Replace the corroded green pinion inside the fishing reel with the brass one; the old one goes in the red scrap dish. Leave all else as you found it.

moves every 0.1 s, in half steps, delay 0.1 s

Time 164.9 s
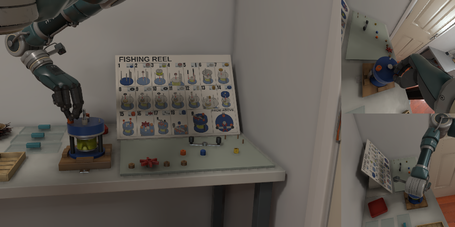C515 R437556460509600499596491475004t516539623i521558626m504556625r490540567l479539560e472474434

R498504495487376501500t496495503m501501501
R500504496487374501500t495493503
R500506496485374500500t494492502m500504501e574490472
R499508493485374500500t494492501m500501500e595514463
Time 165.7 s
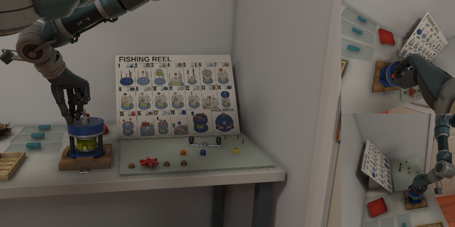C515 R438557459511599498507502600011t510532624i521558626m505558626r490540567l479539560e504473417

R494496493492402503500t503505500i499497499
R497496497497442503500t503504500i499494498
R496492499499482502500t503506500i499491497e520512482
R496482499501514503500t504507500i500488496e509520495
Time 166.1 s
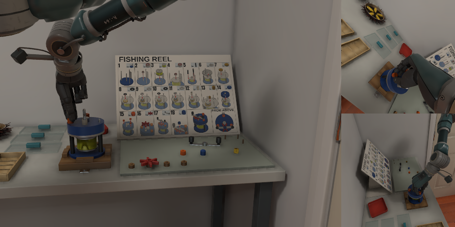C515 R437556459511599499462505592008t513535625i520559626m504557626r490540567l479539560e513474409

R496480499504546501500t504508499i500487495e496526511
R498488499509584499500t502504499i500493498
R497496501512610498500t499499499i500503501
R497496503514624497500t499498500i500505502
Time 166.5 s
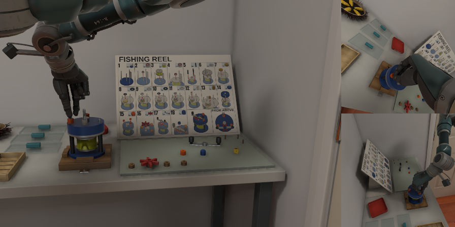C515 R437554459510600498511501599000t515539624i521551624m504557626r490540567l479539560e506477416

R499498502514628497500t499498500i500506502e395502574
R500498500514628497500e395502563
R500496500514628497500e398480549
R501498498514630497500e401468538
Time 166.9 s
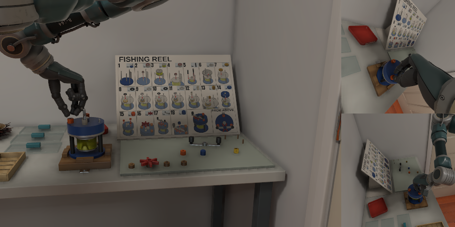C515 R437554459509600498584493554005t514537624i521557626m504557626r490540567l479539560e486477429

R501496498514630497500e414464526
R501496498514630497500
R501496498513628499500
R501498496513628499500
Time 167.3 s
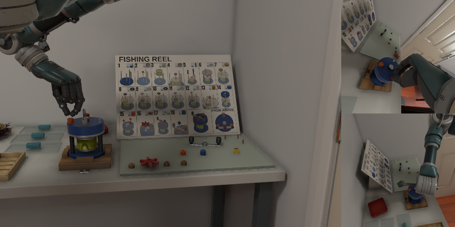C515 R437554459510600499594491467005t514537624i521557626m504557626r490540567l479539560e474476434

R500498496513626499500
R498500495513626499500
R498500495513626499500
R500500496513628499500
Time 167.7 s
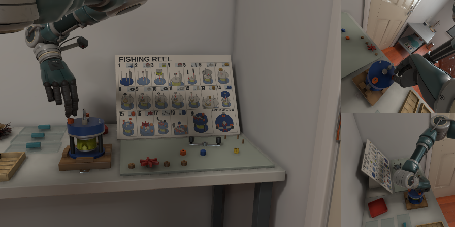C515 R438554459510599499533496406005t514537624i521557626m504557626r490540567l479539560e478481433

R500500496513628499500
R498500495513628499500e582500462
R496498494515626500500
R496498494515626500500
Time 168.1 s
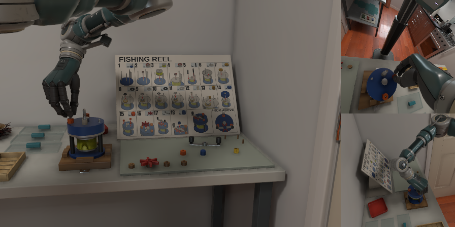C515 R438554459511599499447504415005t514537624i521557626m504557626r490540567l479539560e494482425

R498500495515626500500
R497500497515628500500
R495500496515620500500e570482433
R493500495513602501500
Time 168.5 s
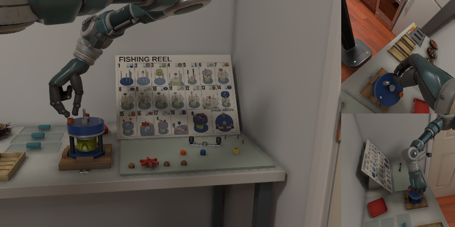C515 R438554459511599498401511488005t514537624i521557626m504557626r490540567l479539560e511479412

R495502496511588500500
R494502498509574499500
R495500496506544500500
R497500497
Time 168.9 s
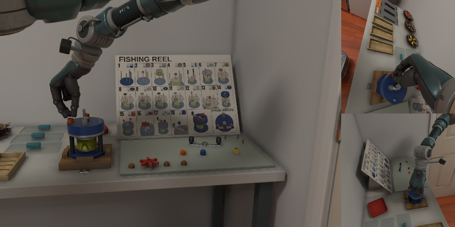C515 R437554459510599499408510537005t514537624i521557626m504557626r490540567l479539560e516475406

R499500497500504500500
hold
hold
R497500497
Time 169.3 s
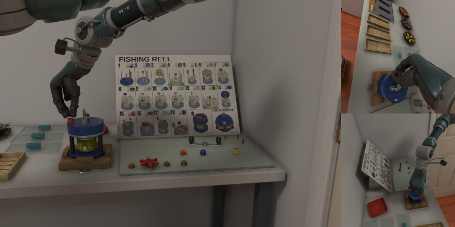C515 R437554459510599498408510539005t514537624i521557626m504557626r490540567l479539560e516475406

R497508497
R497516497500496500500
R499514497498478499500e500526506
R499506497496456500500
R501504496493430501500i501500500
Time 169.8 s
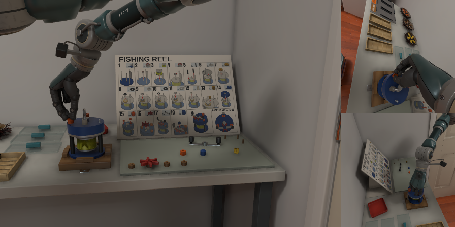C515 R437556459510599499405510530005t514537625i521557626m504557626r490540567l479539560e515479407

R501504498491410501500t500500499i501499499
R501504498488396502500t500499499m501500499
R499502497487384501500i500498498
R501500498487376501500i499497499m501500499
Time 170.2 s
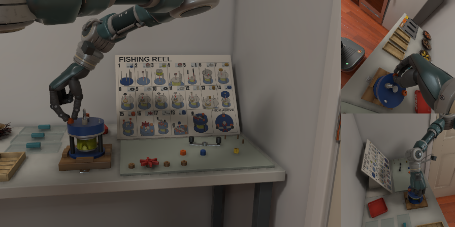C515 R437557459510599499406509468006t515536624i522558625m504557625r490540567l479539560e506483417

R501500498487372501500t499500501i499496499
R501498498487374501500
R501498498485374500500t499502501i500499501m499499501
R500500500485374500500t500504500e410496541
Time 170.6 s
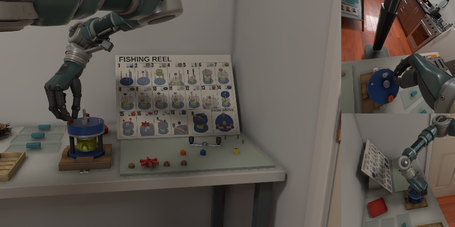C515 R437557459509600500465503407007t515535625i521557625m505558625r490540567l479539560e489486429

R500500500487372499500t500505499m498498501
R500500500487372499500t500506498i499498499m499498500e428468523
R500500500486372498500m500497500
R500500500486374498500t500505498i499497498m502497499
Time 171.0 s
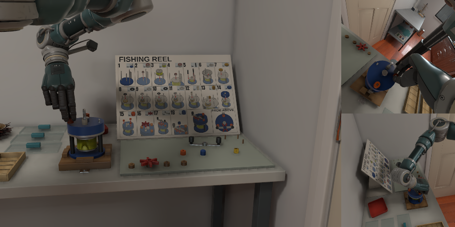C515 R437557459509600499550495413006t515537625i521558626m502557626r490540567l479539560e475481434

R501500498487374499500
R501500498487374499500e497468497
R500500500487374499500
R500502500487374499500t500501500i502503502m500501499
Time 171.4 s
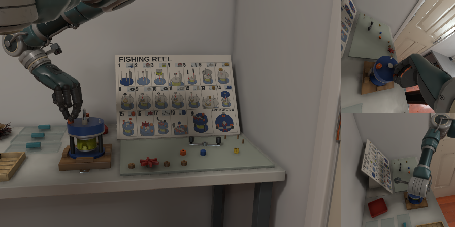C515 R437556459509600499598491484005t515536625i520555624m504556626r490540567l479539560e474475433

R501502498487374501500t499502499i501502501m500503498
R501502496487374501500m499504498
R500502494487374501500t498505499m499502500e589496461
R499502493487374501500t497507499m500499501e612514448
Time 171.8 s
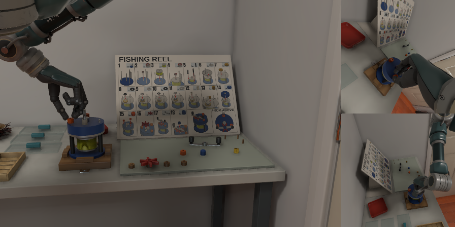C515 R437556460509600499575494566008t516535625i521557625m504559624r490540567l479539560e487470428

R500504494487376501500t497508499e621530435
R502502494488378502500t497508498
R503502497488382502500t496508498
R503502499492398503500t496507497
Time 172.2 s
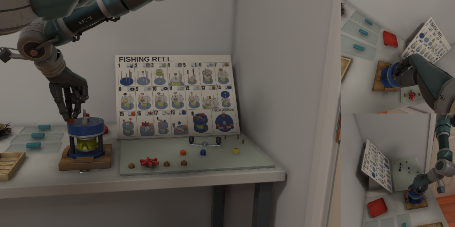C515 R436556459510599498499502600005t516538625i521558625m504557625r490540567l479539560e508473414

R502502501497438503500t495504498i499498500m500499501
R500500500499480502500t497498499i499497500e520514482
R500488500500512500500t497493500i499496499
R500482500503542499500t498489501i500496499e493520512
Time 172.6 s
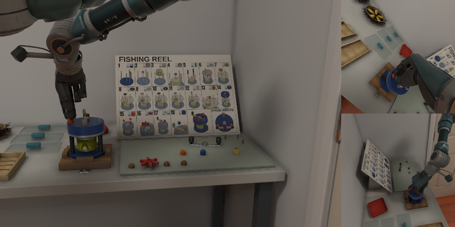C515 R437556459510600499463505593001t512541623i521557626m504557626r490540567l479539560e513475409

R499486497507582499500t501494502i500498499e462524541
R498496499512612498500t503500501i501501500
R496498500514626497500t503503500i500503500
R497496501515628495500t502503500i500503501e394500576
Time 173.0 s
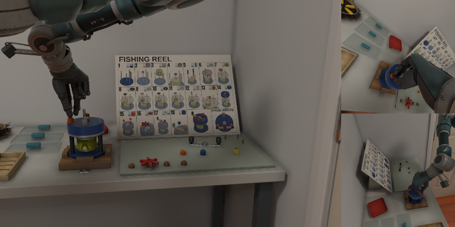C515 R437554459509600498522500598006t513534624i521555625m504557626r490540567l479539560e501479420

R498498499515630495500
R501498498514630497500e396480551
R501500496512630496500e401462538
R502494501514628497500
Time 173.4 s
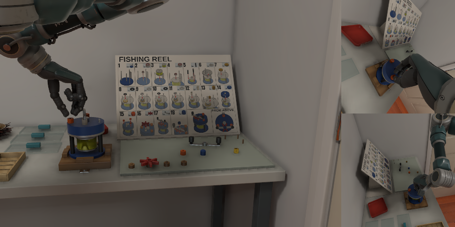C515 R437554459509600499590493544006t514536624i521557626m504557626r490540567l479539560e481475431

R498496499514628497500
R501498496513628499500
R501498496513628499500
R500498496513628499500
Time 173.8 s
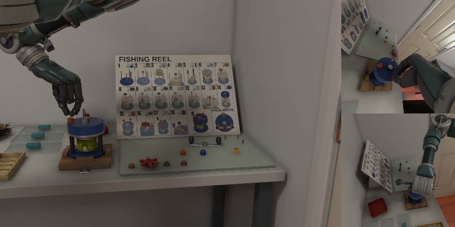C515 R437554459510600499590491457005t514536624i521557626m504557626r490540567l479539560e475481434

R498500495513628499500e519522497
R498500495513628499500
R500500496513626499500
R500500496513626499500
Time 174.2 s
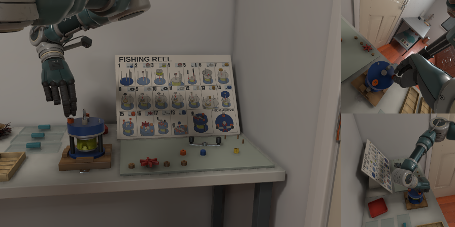C515 R437554459510599499522497402005t514536624i521557626m504557626r490540567l479539560e482484432

R500498496513626499500
R498498495513628499500e592492449
R496500494515628500500
R496500494515628500500
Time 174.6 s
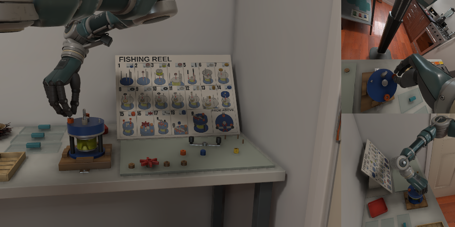C515 R438554459511599498438505422005t514536624i521557626m504557626r490540567l479539560e499484422

R496500494515626500500
R497500497513620499500
R495500496513604501500
R494502498511590500500
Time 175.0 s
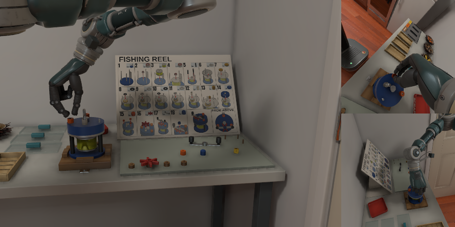C515 R438554459511599498401510497005t514536624i521557626m504557626r490540567l479539560e514481409

R493502495509574499500
R495502496506544500500
R497500497
hold
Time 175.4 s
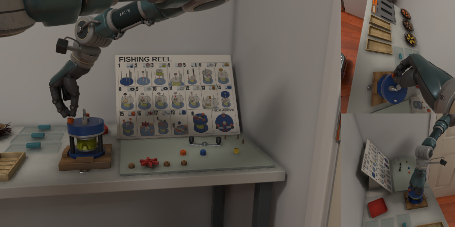C515 R437554459510600499408510538005t514536624i521557626m504557626r490540567l479539560e517479405

hold
hold
R497508497e499498502
R499516497500496500500e496498505
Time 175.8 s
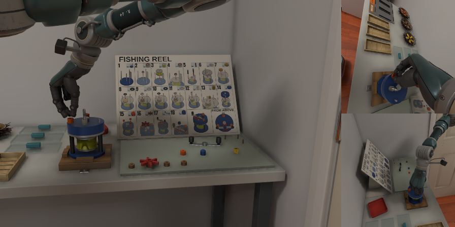C515 R437555459509600499408509539005t514536624i521557626m504557626r490540567l479539560e517479405

R501514498498478499500e494506509
R499506497496456500500e490520515
R501504498492428499500t501501500i501499499m500501499
R501502498489408500500
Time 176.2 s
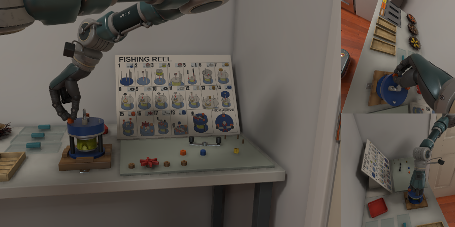C515 R437556459510599499401510511007t515536624i521558626m504557626r490540567l479539560e514481408

R501502498488390502500t500502500i501497498m500501499
R501500498488380502500i500496498
R499500497487374501500t499502500i499495499m501499500
R499500497485372500500t499503499i498494499m501498500
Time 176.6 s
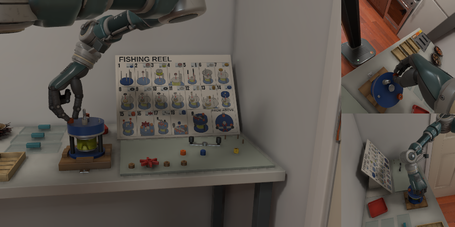C515 R438556459510599500423508436006t515536625i522557625m504558625r490540567l479539560e502485421

R500500500485370500500
R500500500487370501500
R500500500487372501500t499501499i500501500m499499500e413494540
R500500500486372498500m498498500e416468531
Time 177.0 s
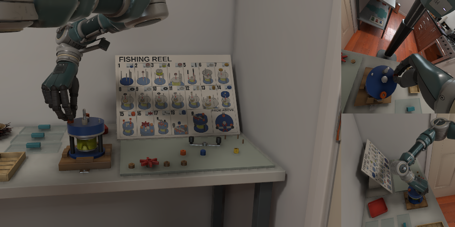C515 R437556459509600500491500400005t515537625i521556625m505558625r490540567l479539560e488487429

R500500500486372498500i501502501m498497500e426460524
R500500500486372498500t500502500
R500500500487372499500i501500500m501497499e467470506
R500500500487372499500t500503500i500499499m503498498
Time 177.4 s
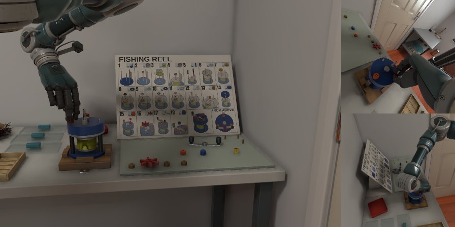C515 R437557459509600499579492439007t514536624i522558626m502556626r490540567l479539560e473479434

R500500500487372501500
R500500500487374501500
R501502498487374501500t500503499m499501501
R499502497487374499500t500504498m498503502
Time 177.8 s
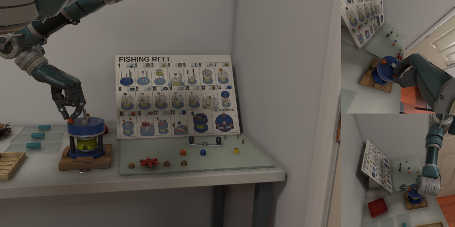C515 R437556460509600499597491524007t515535625i522557625m505556625r490540567l479539560e477472432

R500502496487374501500t501506497m498504502
R500502494487374501500t501508497m500501500e602502455
R500500496491400501500t500510497m501499499e597524457
R501500498496444500500t500510498
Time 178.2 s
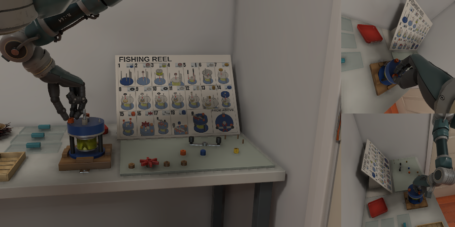C515 R437556459510599498548497588007t516536624i522558625m504558626r490540567l479539560e493472425

R499496502t499510499i499499501
R497492501t499504501i499499501m500499500
R497490501t499500501i500499500
R500492500501500503500t499497501
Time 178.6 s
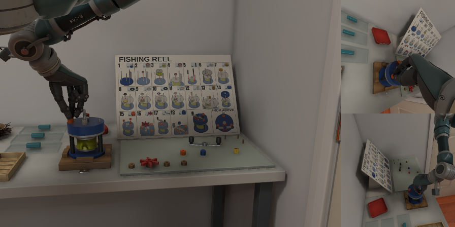C515 R437555459511599498540497592002t514541625i521557626m504557626r490540567l479539560e495472423

Rt499494500
Rt500494500
Rt501500500m501500500
R500498496501504503500t502497500i502504500m502504500
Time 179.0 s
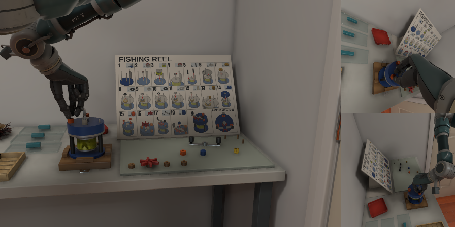C515 R437555460510600499539497592006t514535625i521557626m504557626r490540567l479539560e496471423

R502498494502508505500t501495500i502506500m502506500
R504498495501510507500i502505500
R503498497501510509500
R501500496501510509500
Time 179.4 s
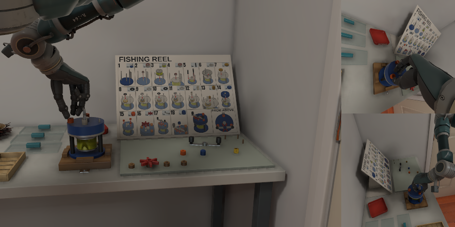C515 R438554459505600499545499589017t515531625i524562626m506563626r490540567l479539560e498472421

R500500496503510510500
hold
R499498497501504503500
hold
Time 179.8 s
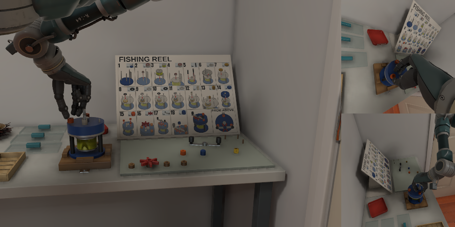C515 R438554459500600500549500587017t515531625i524563626m506563626r490540567l479539560e499473421

hold
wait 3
R492498499500538489500t500505500i500496500m500496500
R487496501502578479500t500507500i500494500m500495500
R482496501505598483500i500494500m500494500
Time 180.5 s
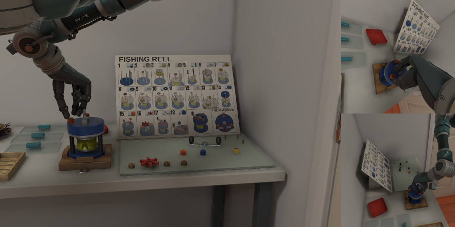C515 R438554459504600499563498577013t515533625i524560626m506561626r490540567l479539560e490474427

R489498500508602490500t501507498i499496499m500497499r500500499l500500499e418508538
R501498496510602496500t502516494i498492497m500492496r500500497l500500498e441504524
R503496497512600498500t500499500i500499500m500499500r500501500l501500500
R501498496512600498500t499495502i501502501r500500501
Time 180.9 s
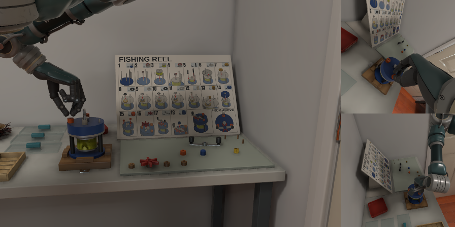C515 R437554459510599499598490518000t516544622i523554625m506554623r490540565l478539559e477476433

R499500497512600498500l500500501
R497500497512600498500
R497498497511598500500
R500498496511598500500
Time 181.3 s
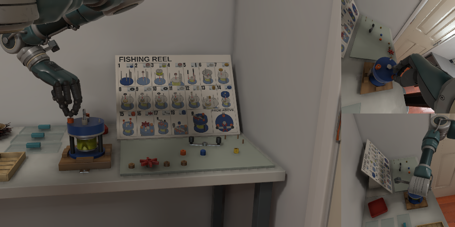C515 R437554459510599499586491449003t515538625i524556626m506556625r490540566l478539560e474482434

R501498496511600500500
R500500496511600500500
R500500496511600500500
R498500495512600498500
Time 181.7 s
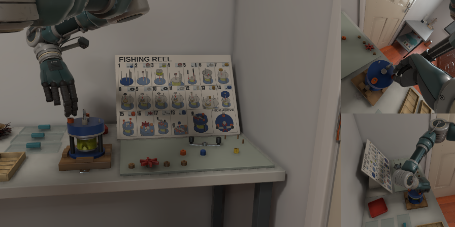C515 R437554459510600499533496406003t515538625i524556626m506556625r490540566l478539560e480486432

R498500495510600497500e552502478
R498498495511598500500
R498498495511598500500
R498498495511600500500
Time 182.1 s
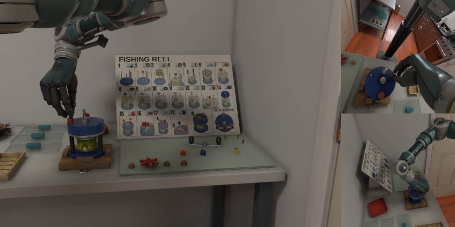C515 R437554459510599499464503407003t515538625i524556626m506556625r490540566l478539560e493486426

R497500497511600500500
R497500497511600500500
R497500497512600498500e567490445
R498500495512600498500
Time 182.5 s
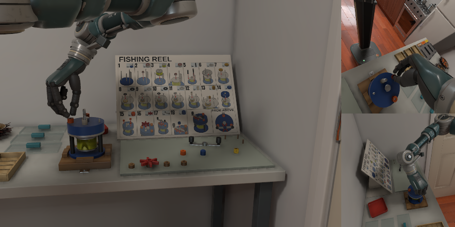C515 R437554458510599498412508453003t515538625i524556626m506556625r490540566l478539560e507485416

R495498496512598498500
R495500496511592500500
R496498499511586500500
R497500497506564500500e519482475
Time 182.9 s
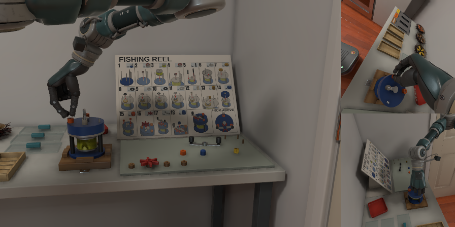C515 R437554458510599499402510518003t515538625i524556626m506556625r490540566l478539560e516481406

R495498496504532501500
hold
hold
hold
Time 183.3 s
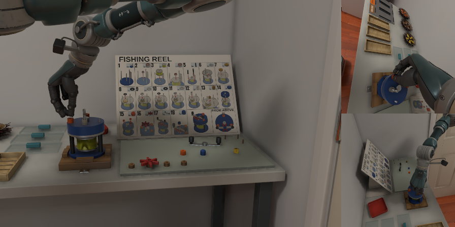C515 R436554458510600499408509538003t515538625i524556626m506556625r490540566l478539560e517480405

hold
hold
R501500496
hold
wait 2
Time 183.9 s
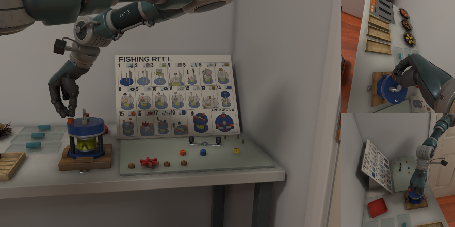C515 R437554458510600499408509538003t515538625i524556626m506556625r490540566l478539560e517480405

Ri497501500m498500500
hold
hold
hold
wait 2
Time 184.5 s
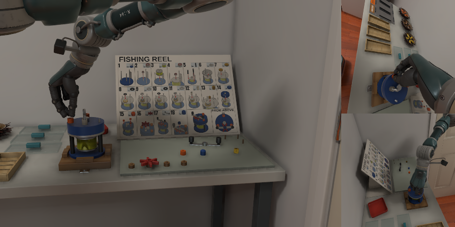C515 R437554458510600499408509538004t515538625i521557626m504556625r490540566l478539560e517480405

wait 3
R500512500
R502524501498498499500
R502520501496480499500
R501514496494456500500m499504503
R503512497492428499500t500501499m499508505
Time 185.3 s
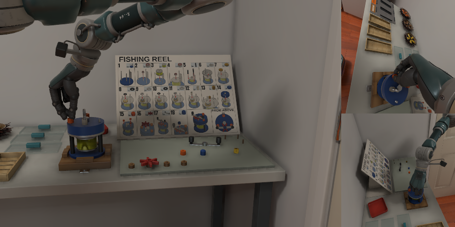C515 R437556459510600499405510530002t515538625i521557626m504552623r490540566l478539560e516482407

R503512497489408500500m499511506
R503512497487392501500m499513507
R503512497487380501500t498497500m499516507
R501512496487374501500t498496501i501499499m500519507
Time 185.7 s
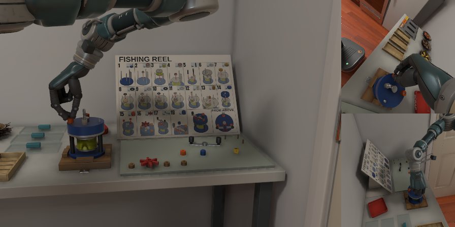C515 R437556459510599499406509466000t515539623i521558626m504551622r490540566l478539560e506486417

R501510498485372500500
R501510496485372500500t500501500i500498499m500506504
R501510496486372498500i499497500m499506505
R501510496486374498500i498496500m498506505e410496541
